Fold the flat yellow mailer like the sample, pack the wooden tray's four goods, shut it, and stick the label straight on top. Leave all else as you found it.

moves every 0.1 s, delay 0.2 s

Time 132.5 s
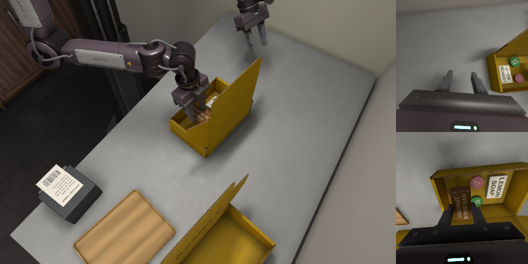C560 R503683366520597484567499575041e402633388 L556670427536583457424500435045e479627515

R499538499500501499500
R499543499
R499537500500500500500
R499526500
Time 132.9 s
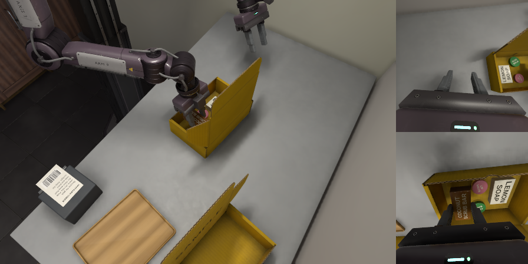C560 R503694366520597483567499574041e402633387 L556669427536583457424500435045e479627515

R499515500500500500515
R499506500
hold
hold
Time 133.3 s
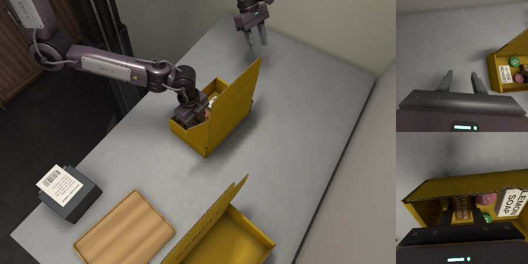C560 R503704366519597484567499574041e404633386 L556669427536583457424500435045e479627515

R499500500
hold
hold
hold
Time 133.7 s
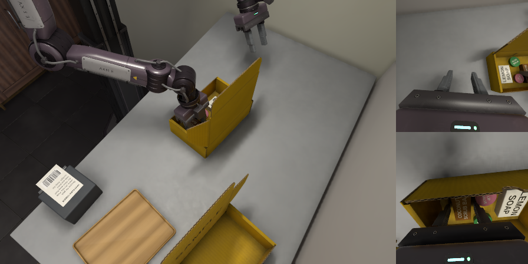C560 R503705366519597484567499574056e404633386 L556669427536583457424500435045e479627515

hold
hold
R498488500 L491492485498503498500
R498476500 L484485470496506497500
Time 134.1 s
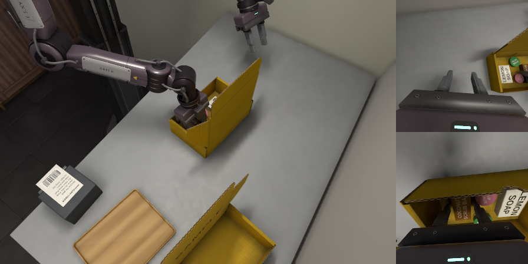C560 R503705366519597484567499574056e404633386 L556669427536583457424500435045e479627515

R498471500 L483482466495507496500
R498470500 L482482466495507496500
R497463499499499499500 L482483466495508497500
R497456496498498497488 L484484468495507497500
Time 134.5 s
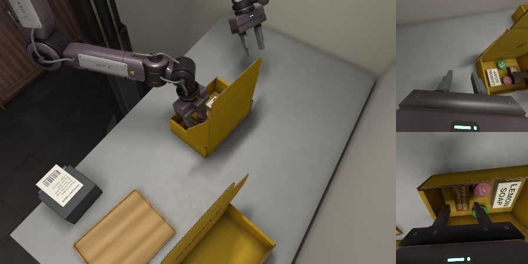C560 R503695366520597484567499574056e403633386 L550664415535579449418500442045e480627514

R494457490496495493500 L489490481497504498500
R490463484493492489500
R486470478491491487500 L498499500
R484474474491491487500e467494501
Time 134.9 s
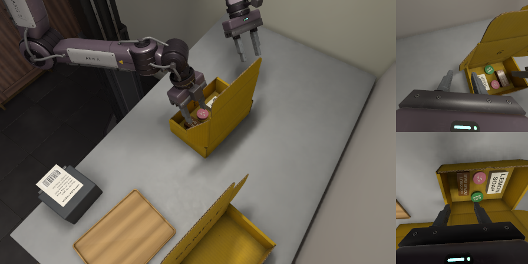C560 R502679364526595481564498577056e398632387 L545659404534575443414500449045e482628511

R484477472492490487500e469493508
R484478471492490487500e473493512
R483478471491491487500e475493512
R483479474492492488500e478493508
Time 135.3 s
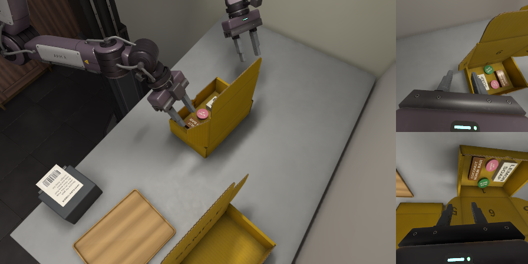C560 R495665351549583475550497587044e383630388 L545658404534575443414500449045e482628511

R489487485495495493500e487495503
R496496495e497498500
hold
hold
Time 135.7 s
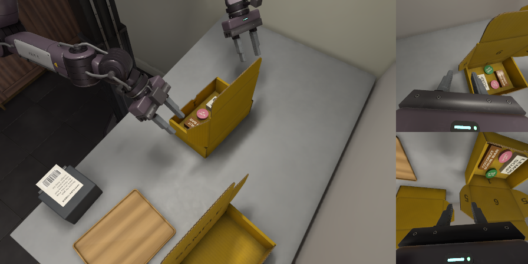C560 R489659342563573473541499591044e374627392 L545658404534575443414500449045e482629511

hold
hold
R498499502
L499499501
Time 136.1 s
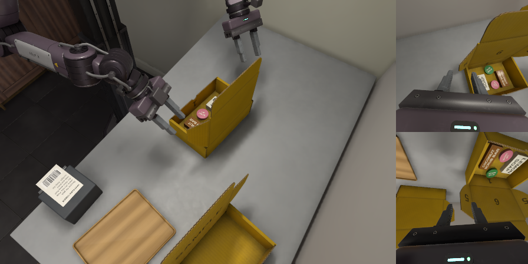C560 R489659342562573472541500591044e374627392 L545659404534575443414500449045e482628511

hold
hold
R515515498 L505515487
R529528496 L509529474
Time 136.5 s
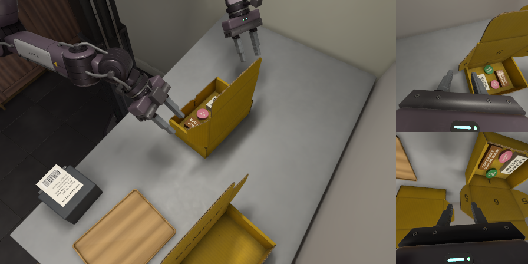C560 R489659342562573472541499591044e374627392 L545658404534575443414500449045e482628511

R527523499500503500500 L506524476500497500500
R516510507500506500500 L496510484499494499500
R506502520500509499500 L481502491499491499500
R502499530499511499500 L471499494500488499460
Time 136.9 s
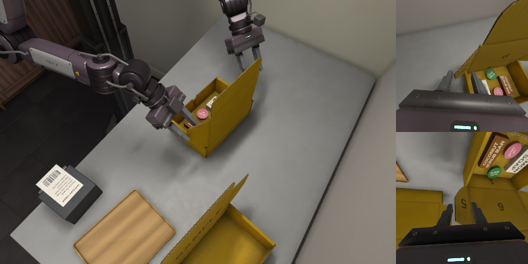C560 R499668341561574471544499590044e380629389 L548668395535575444416499446045e487630506

R504499531 L472499490499485499460e526498493
R509500527500501500500 L479501485498483499460e533500478
R510501518 L490502490499487499500
L500501501500495499471
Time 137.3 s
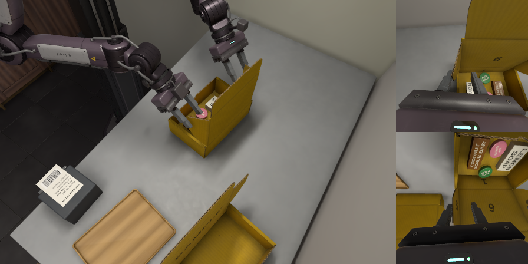C560 R501668353558573464553500585045e380629387 L537668391547573451428500431036e492629506

L505500508
L503499509
R499498503 L503499507
hold
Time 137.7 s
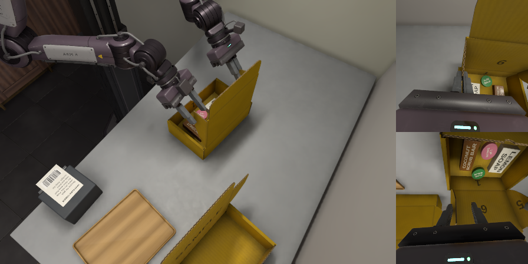C560 R503668356558573464553499585045e382629386 L538668391551573455434500425002e498628503

hold
hold
hold
hold
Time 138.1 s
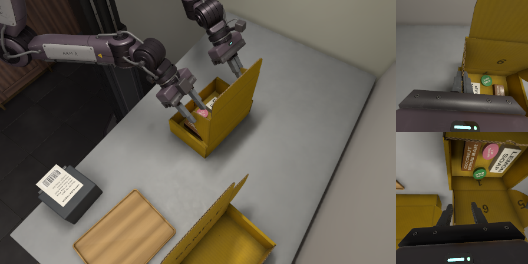C560 R503668356558573464553499585044e382629386 L538668392551573455434500425002e497628504

R496503504499499498500 L496502503495500496504
R492506507498499497500 L492505506491500491500
R489509510497500496500 L489508508489500488500
R489511510497500495500 L489510509488500487500
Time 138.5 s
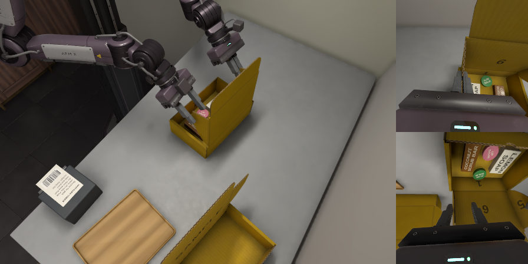C560 R503669357560572464553499585044e381629386 L538669393555568451434500425002e497628505

R490514510497500495500 L489511508487500485500
R491516509497500495500 L490513508486500485500
R492517508497500495500 L491514507487500485500e491503497
R489515506497500495500 L492514506488500486500
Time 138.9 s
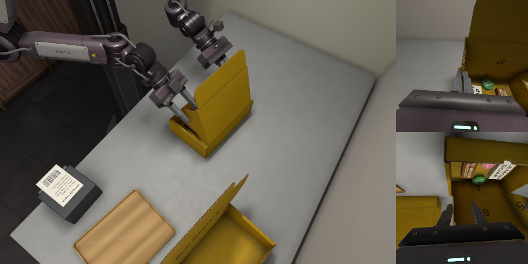C560 R499673360564566461553499585045e375627387 L534673396566548442434500425003e494627510

R475504500498499497500 L494513504490500488500
R460491494498498499495 L495512503492500490500
R463482490494491502500 L496507502496500495500
R474477487489484504495e471466461 L498502501499500499500
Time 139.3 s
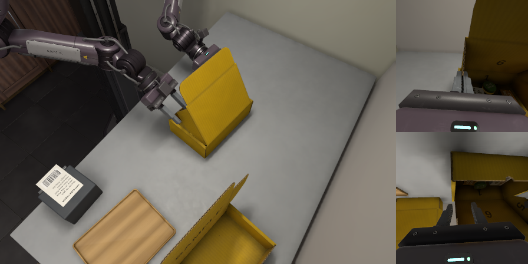C560 R492679362568561459552500585044e369624388 L531679399573521435434500425003e489629508

R483474485486481505500e478464455
R489472486486480506495
R494470487486480506500
R498468489486480505500
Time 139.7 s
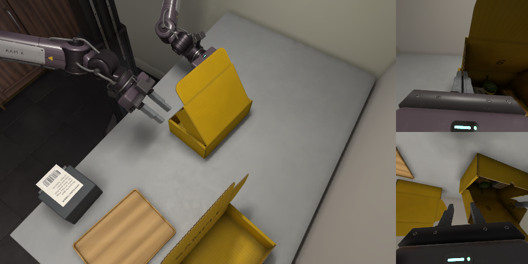C560 R479668356573559466530518594034e355609373 L530680399574514434434500425003e487630506

R506468493486480505500
R514469497486480505500
R521473501486480505500
R525476506486480506500
